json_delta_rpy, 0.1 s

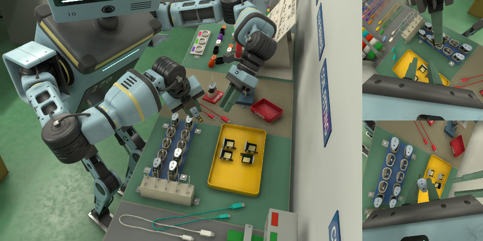R 486 5 982, 10 44 -89, 46 77 43, 22. L 561 63 1002, -13 -62 -78, -76 56 -32, 26. Base. Camera 990 -685 1720, -46 57 -67, 78 63 0

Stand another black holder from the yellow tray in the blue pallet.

{"right": {"position": {"x": -8.0, "y": 4.4, "z": -3.9}, "rotation": {"roll": -2.6, "pitch": 2.0, "yaw": -3.8}, "grip": 0.14}, "left": {"position": {"x": 4.6, "y": 3.9, "z": -5.8}, "rotation": {"roll": 1.6, "pitch": -3.8, "yaw": -5.4}, "grip": 0.15}}
